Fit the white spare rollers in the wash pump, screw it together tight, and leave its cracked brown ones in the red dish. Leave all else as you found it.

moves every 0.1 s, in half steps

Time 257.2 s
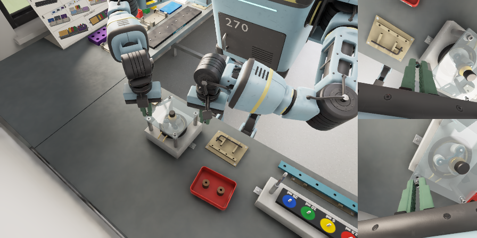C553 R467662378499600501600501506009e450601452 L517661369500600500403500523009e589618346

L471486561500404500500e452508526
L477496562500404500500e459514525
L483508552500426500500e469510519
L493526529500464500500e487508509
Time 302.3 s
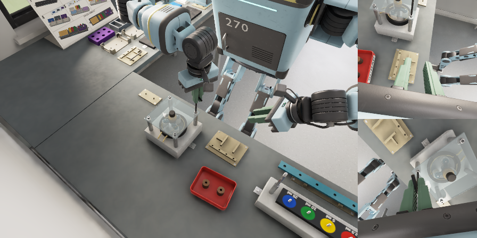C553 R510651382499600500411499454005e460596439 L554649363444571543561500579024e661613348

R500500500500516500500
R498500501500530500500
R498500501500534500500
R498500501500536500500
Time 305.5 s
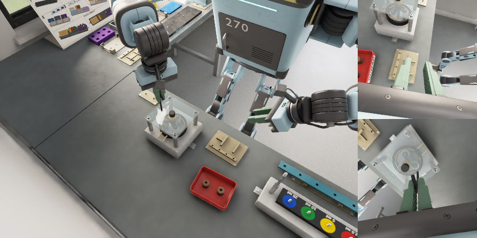C553 R478644378499600501412500452005e452595449 L554649363444571543561500579024e661613348

R413500490499448503500
R447500494501468502500
R484500500500488500500
hold
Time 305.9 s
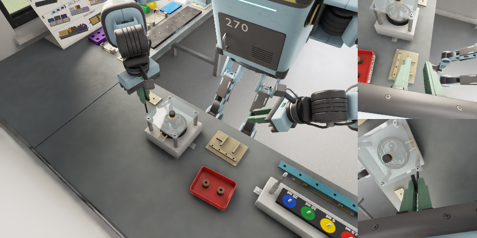C553 R468644377499600501424500435005e451595451 L554649362444571543561500579024e661613348

hold
hold
hold
R502502499
R501506497e502496499
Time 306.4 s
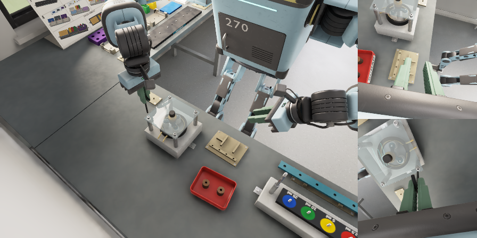C553 R468644377499600501424499435005e451595451 L554649363444571543561500579024e661613348

R499510498
R499510498
R500512500
R500510500
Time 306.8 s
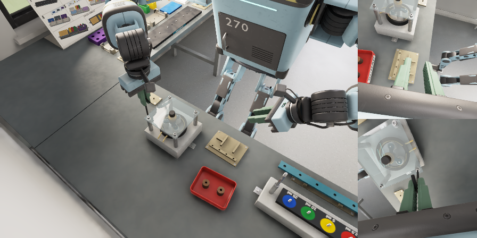C553 R468646377499600501424499435005e451595451 L554649363444571543561500579024e661612348

R502510499
R502512499
R500510500
R498510501
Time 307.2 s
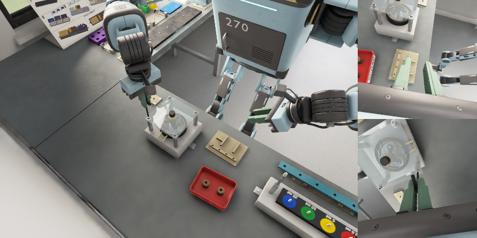C553 R468649377499600501424499435005e451597451 L554649363444571543561500579024e661612348

R498510501
R499510503
R499508503
R500510500
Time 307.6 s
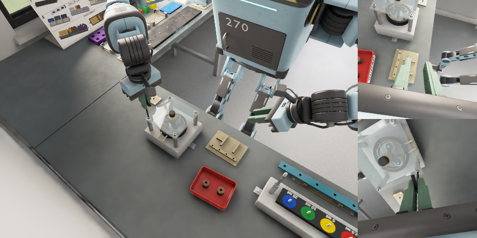C553 R468650377499600500424499435005e450598451 L554649363444571543561500579024e661612348

R500508500
R500500500
hold
hold
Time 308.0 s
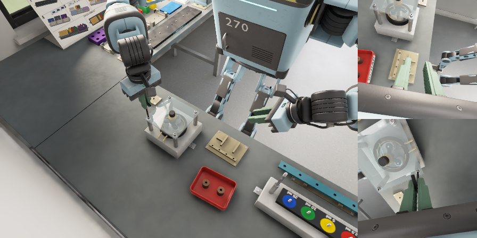C553 R468650377499600501424500435005e450598451 L554649363444571543561500579024e661612348

hold
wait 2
R499500498500516500500
R499500498500530500500
R499500498500536500500
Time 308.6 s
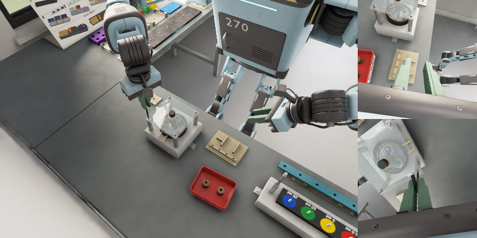C553 R468651377499600501417500444005e451598451 L554649363444571543561500579024e661612348

R499500498500538500500
R499500498500538500500
R499500498500538500500
R499500498500538500500
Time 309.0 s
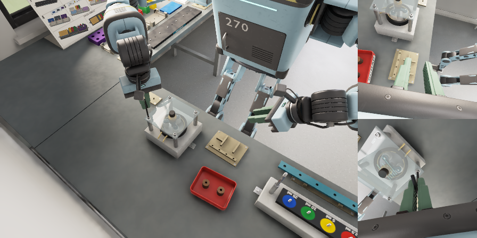C553 R468651377499600501405499469005e451598451 L554649363444571543561500579024e661612348

R500500500500538500500
R498500501500538500500
R497500499500538500500
R497500499500540500500
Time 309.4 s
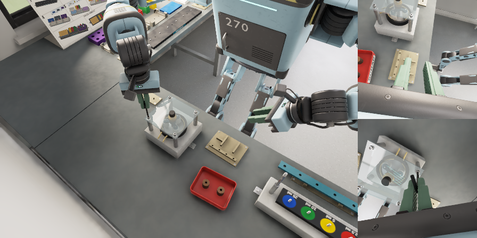C553 R467651377499600501400499496005e451598451 L554649363444571543561500579024e661612348

R500500500500538500500
R500500500500524500500
hold
R500500500501506497500
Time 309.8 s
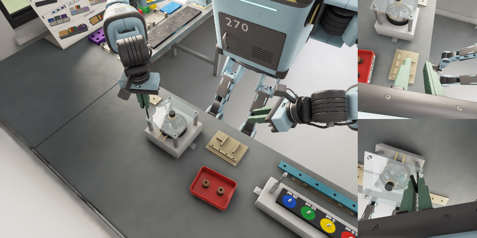C553 R467651377498600500401498512005e451598451 L554649363444571543561500579024e661612348

hold
hold
R500500500502494499500
R502500499502484499500
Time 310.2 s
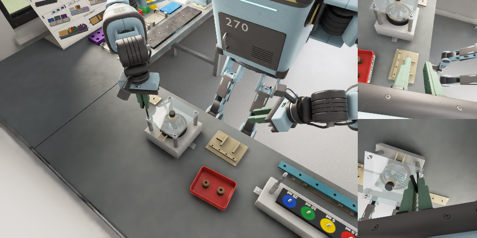C553 R467651377499600501401499510005e451598451 L554649363444571543561500579024e661612348

R502500499500480500500
R502500499500480500500
R500500500499486498500
R500498500499494498500
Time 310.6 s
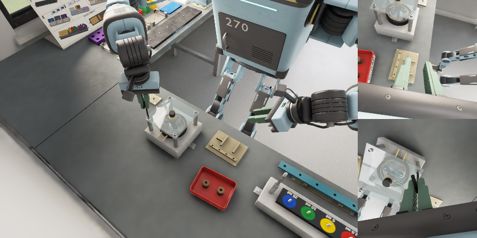C553 R467651377499600501400499497005e451598451 L554649363444571543561500579024e661612348

R500494500498498501500
R500486500
R500472500
R507464496
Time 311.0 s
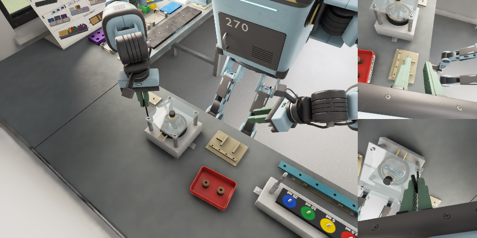C553 R467647377499600500400499496005e451597451 L554649363444571543561500579024e661612348

R531474477500512500500
R557490454502524499500
R569500442503528501500
R570500444501528502500
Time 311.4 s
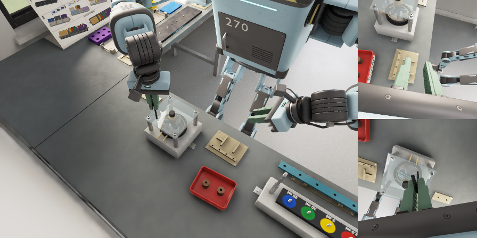C553 R478644368499600502401499510005e458595441 L554649363444571543561500579024e661612348

R568498445498528501500
R564498450498528501500
R540500469500518500500
R512500489
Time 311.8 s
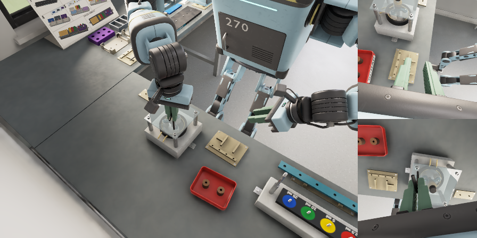C553 R491644358498600502404498528005e470594431 L554649362444571543561500579024e661612348

hold
hold
R501500502
hold
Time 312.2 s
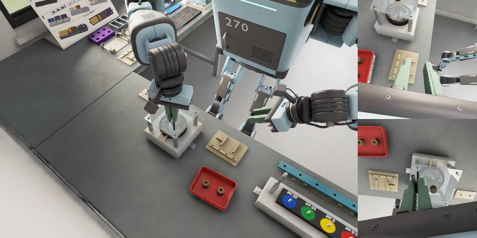C553 R490644358499600501404498529005e470594431 L554649363444571543561500579024e661612348

hold
hold
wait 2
R499502498
R499506498
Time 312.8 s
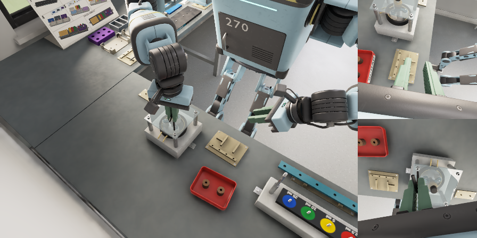C553 R490644358499600501404498529005e470594431 L554649363444571543561500579024e661612348

R499510498
R499510498
R502510499
R502510499
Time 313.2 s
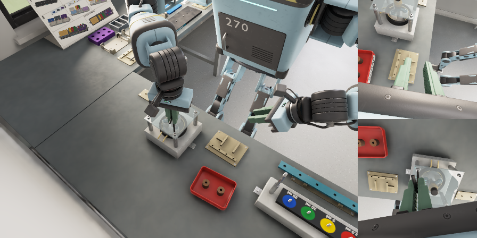C553 R490646358499600501404498528005e470596430 L554649363444571543561500579024e661612348

R499510498
R499510498
R500510500
R501510502
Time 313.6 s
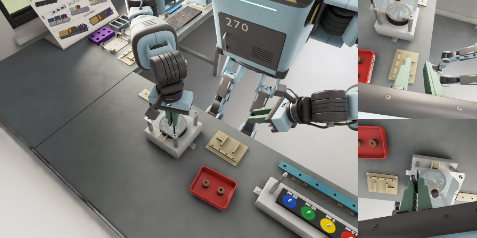C553 R490648358499600501404498528005e470597430 L554649363444571543561500579024e661612348

R502510504
R501510502
R498510501
R500510500
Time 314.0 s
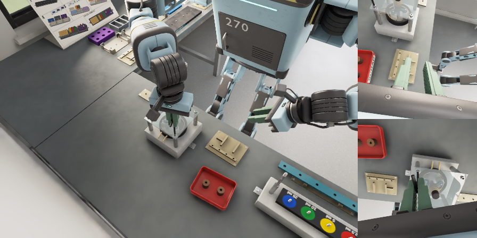C553 R490650358499600501404498528005e469598430 L554649363444571543561500579024e661612348

R500508500
R500500500
hold
hold
hold
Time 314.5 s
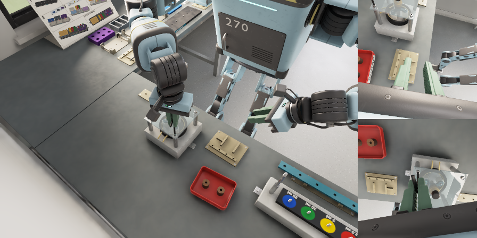C553 R490650358499600501404498528005e469598431 L554649363444571543561500579024e661612348

hold
hold
R500500500500502500500
R500500500500514500500
R498500501500528500500
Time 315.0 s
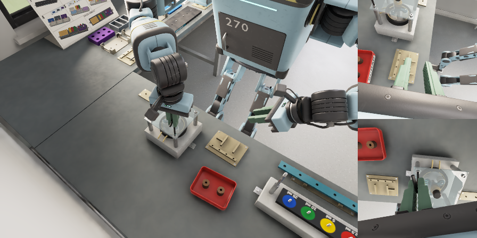C553 R490650358499600501407498536005e469598431 L554649363444571543561500579024e661612348

R498500501500536500500
R498500501500536500500
R498500501500536500500
R498500501500536500500
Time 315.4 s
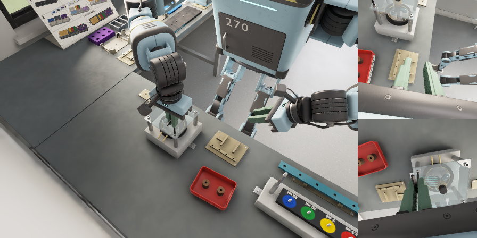C553 R490650358499600501419499559005e469598431 L554649363444571543561500579024e661612348

R498500501500538500500
R498500501500538500500
R498500501500538500500
R500500500500538500500
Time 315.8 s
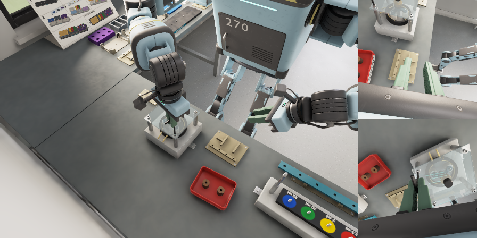C553 R490650359499600501439499579005e468598431 L554649363444571543561500579024e661612348

R500500500500538500500
R500500500500536500500
R500500500500524500500
hold
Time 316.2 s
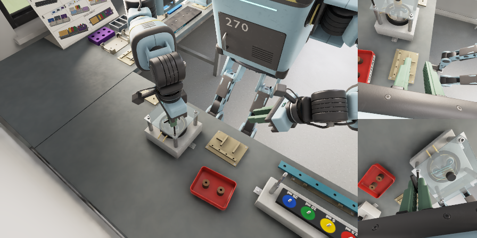C553 R490650359499600501455499589005e468598431 L554649363444571543561500579024e661612348

hold
R499500498499494498500
R499500498499486498500
R499500498499482498500
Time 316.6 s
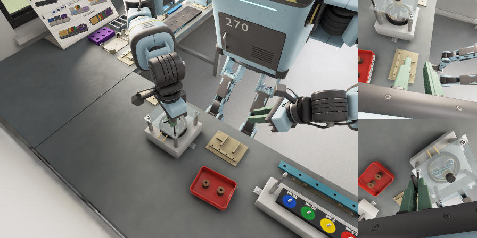C553 R490650359500600501449499586005e468598431 L554649363444571543561500579024e661612348

R502500499500482500500
R502500499
R500498500498496501500
R500494500500498500500
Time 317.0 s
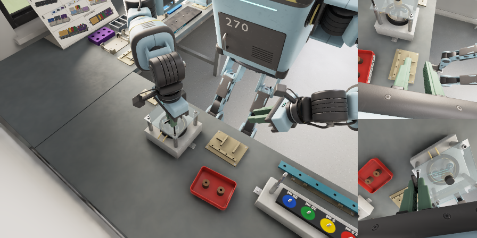C553 R490650359499600501443499582005e468598431 L554649363444571543561500579024e661612348

R500486500500498500500
R500474500
R499464507500492500500
R497474540500460500500
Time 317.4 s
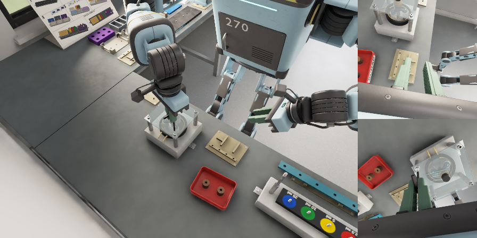C553 R490644360499600501437499578005e468595432 L554649362444571543561500579024e661612348

R495490575500424500500
R491498593500408500500
R491500598502404499500
R492500595502404499500
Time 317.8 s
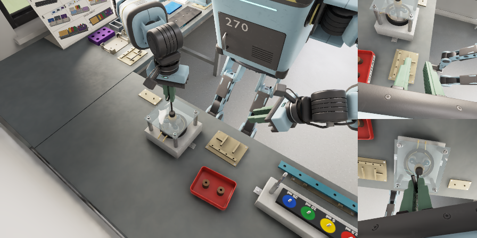C553 R488644380499600500402499520005e455596445 L554649363444571543561500579024e661612348

R492500595502404499500
R492500595502404499500
R494500590502412499500e465500566
R496500556502446499500
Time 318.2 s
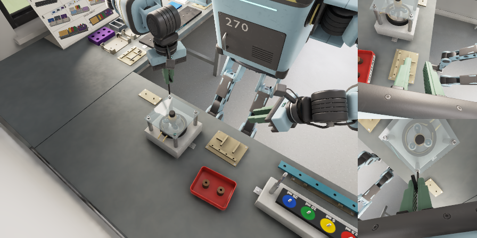C553 R487644400499600500410499455005e445597461 L554649363444571543561500579024e661612348

hold
hold
R499500498501500502500
hold
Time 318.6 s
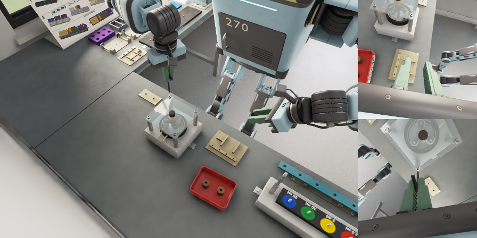C553 R487644400499600501412499452005e444596462 L554649362444571543561500579024e661612348

hold
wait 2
R502502499
R502506499
R501510497
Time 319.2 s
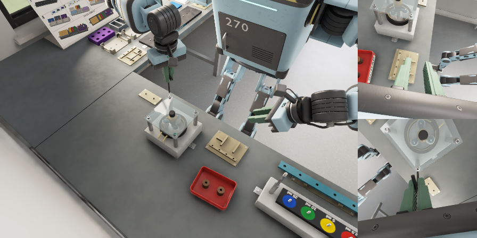C553 R487644400498600501412499453005e444597462 L554649363444571543561500579024e661612348

R499512498
R500512500
R500510500
R502510499
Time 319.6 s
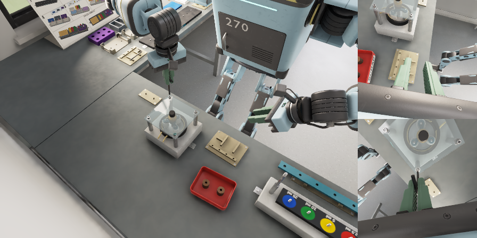C553 R487647400498600501412499453005e444598462 L554649363444571543561500579024e661612348

R501510497
R500510500
R499510503
R499510503
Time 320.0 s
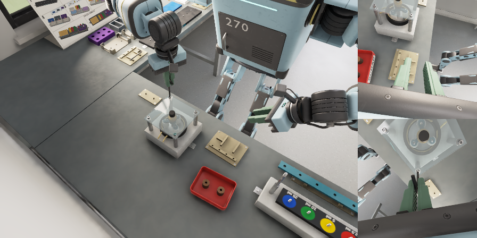C553 R487649400498600501412499453005e444599462 L554649363444571543561500579024e661612348

R499510503
R500510500
R500510500
R500508500
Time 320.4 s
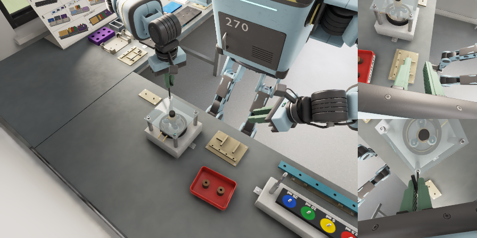C553 R487651400498600501412499453005e444600462 L554649363444571543561500579024e661612348

R500500500
hold
hold
hold
hold
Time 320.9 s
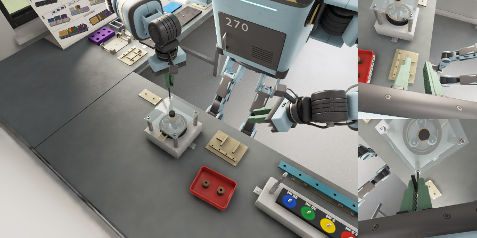C553 R487651400498600501412499453005e444600462 L554649363444571543561500579024e661612348

hold
R499500498499514498500
R499500498499528498500
R499500498500532500500
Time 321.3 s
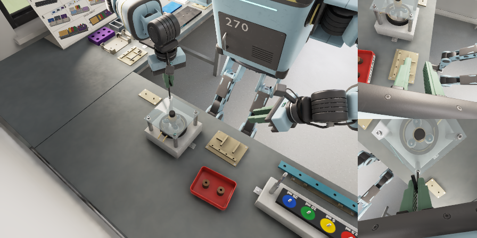C553 R486651400499600501406500465005e444600463 L554649363444571543561500579024e661612348

R499500498500534500500
R499500498500534500500
R499500498500534500500
R499500498500536500500
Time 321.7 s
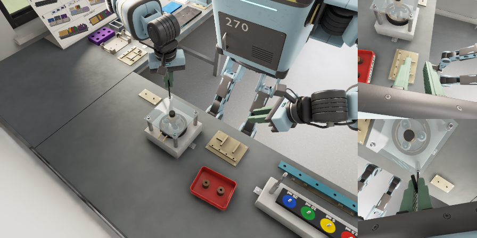C553 R486651400499600502401499489005e444600462 L554649363444571543561500579024e661612348

R497500499498536501500
R497500499497534499500
R497500499499536498500
R499500498500536500500
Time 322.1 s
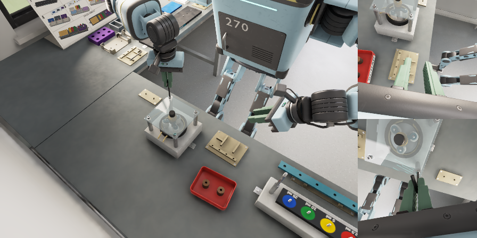C553 R486651400499600501401499515005e444601463 L554649363444571543561500579024e661612348

R499500498500536500500
R499500498500536500500
R497500499499534498500
R499500498499522498500
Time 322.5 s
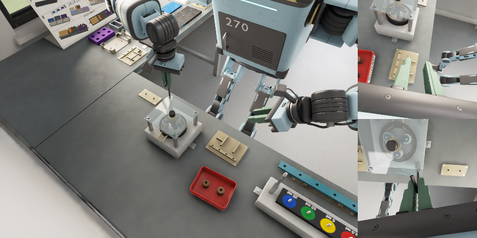C553 R485651400499600501407499537005e444601463 L554649363444571543561500579024e661612348

hold
hold
R502500499500494500500
R502500499500484500500
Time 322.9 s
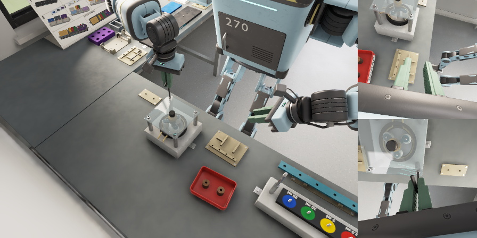C553 R486651400499600501406499534005e444601463 L554649363444571543561500579024e661612348

R502500499499480498500e500494500
R502500499499480498500
hold
R500500500500496500500
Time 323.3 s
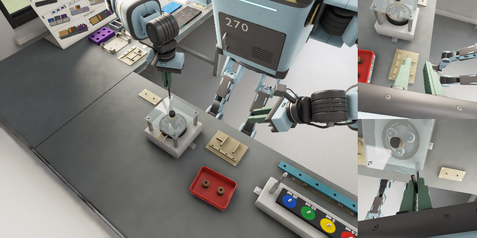C553 R486651400499600501403499523005e444600463 L554649363444571543561500579024e661612348

R500494500
R500486500
R500472500
R505466497499502498500
